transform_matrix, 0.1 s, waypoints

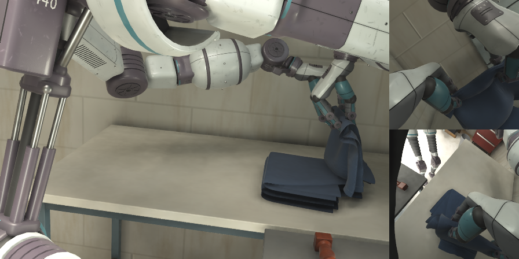R 702 -244 211, 20 -44 -88, -38 79 -48, 5, tips 20 39 154, 30 65 155, 2 64 156. L 849 -177 217, 20 -43 -88, -37 80 -48, 4, tips 26 -39 154, 31 -65 156, 5 -63 154. Base. Camera -474 -622 500, 78 57 -27, 60 -80 6
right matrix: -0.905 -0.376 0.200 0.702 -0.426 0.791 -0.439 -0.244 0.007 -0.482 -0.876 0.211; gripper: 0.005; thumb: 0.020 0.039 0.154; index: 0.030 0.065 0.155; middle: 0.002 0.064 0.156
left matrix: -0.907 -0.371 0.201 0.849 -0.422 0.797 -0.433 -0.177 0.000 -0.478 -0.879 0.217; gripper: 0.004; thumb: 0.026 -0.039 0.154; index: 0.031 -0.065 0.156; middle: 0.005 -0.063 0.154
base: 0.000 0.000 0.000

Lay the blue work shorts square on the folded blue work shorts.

right matrix: -0.906 -0.385 0.177 0.691 -0.424 0.824 -0.376 -0.224 -0.001 -0.416 -0.909 0.184; gripper: 0.000; thumb: 0.026 0.082 0.136; index: 0.028 0.039 0.143; middle: 0.007 0.050 0.148
left matrix: -0.907 -0.369 0.205 0.838 -0.422 0.791 -0.443 -0.155 0.001 -0.488 -0.873 0.190; gripper: 0.000; thumb: 0.026 -0.079 0.138; index: 0.028 -0.037 0.143; middle: 0.007 -0.051 0.147
